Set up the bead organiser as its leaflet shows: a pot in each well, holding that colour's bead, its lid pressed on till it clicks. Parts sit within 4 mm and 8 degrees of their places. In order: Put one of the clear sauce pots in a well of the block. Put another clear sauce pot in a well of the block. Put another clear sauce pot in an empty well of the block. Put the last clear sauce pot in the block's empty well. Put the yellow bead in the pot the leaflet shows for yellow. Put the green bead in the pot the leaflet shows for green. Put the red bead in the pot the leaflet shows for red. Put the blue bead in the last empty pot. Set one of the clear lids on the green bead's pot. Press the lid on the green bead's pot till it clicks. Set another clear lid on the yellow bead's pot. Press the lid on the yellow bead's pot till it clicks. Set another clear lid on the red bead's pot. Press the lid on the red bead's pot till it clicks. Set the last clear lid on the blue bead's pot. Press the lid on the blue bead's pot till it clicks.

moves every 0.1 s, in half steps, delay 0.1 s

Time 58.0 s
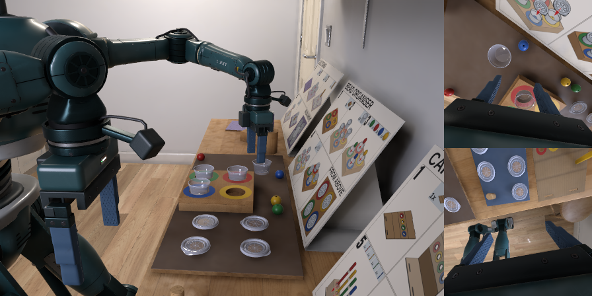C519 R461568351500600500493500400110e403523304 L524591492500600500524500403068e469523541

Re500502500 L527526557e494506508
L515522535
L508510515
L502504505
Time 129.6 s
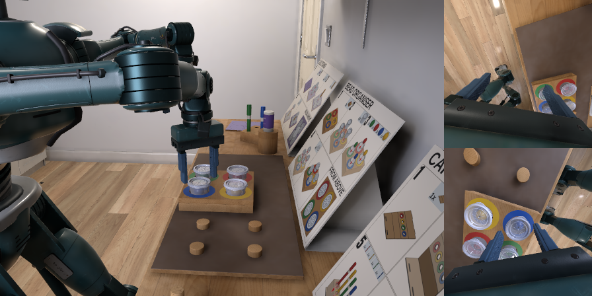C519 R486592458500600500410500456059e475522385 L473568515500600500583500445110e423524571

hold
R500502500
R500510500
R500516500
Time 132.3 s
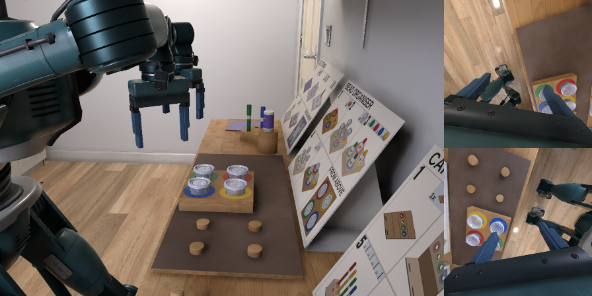C519 R468564439501600500410501457089e470504364 L473568515500600500583500445110e423524571

hold
hold
hold
hold
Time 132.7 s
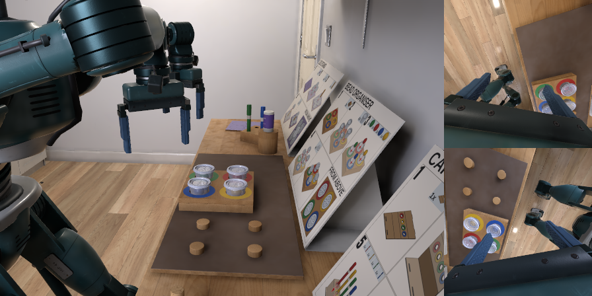C519 R467565437500600500410500456110e469505362 L473568515500600500583500445110e423524571

hold
hold
hold
hold
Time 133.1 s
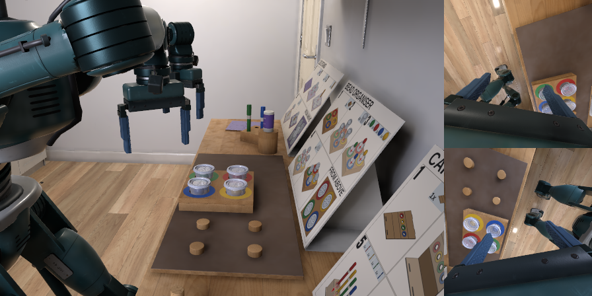C519 R467565437500600500410500456110e469505362 L473568515500600500583500445110e423524571

hold
hold
hold
hold
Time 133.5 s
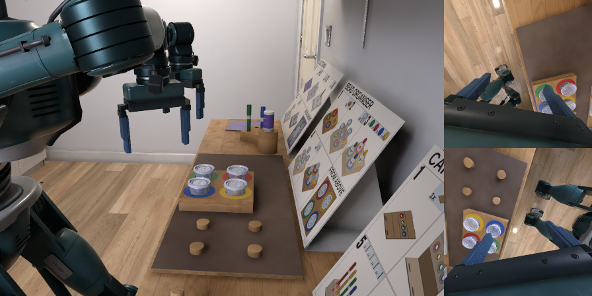C519 R467565437500600500410500456110e469505362 L473568515500600500583500445110e423524571

done
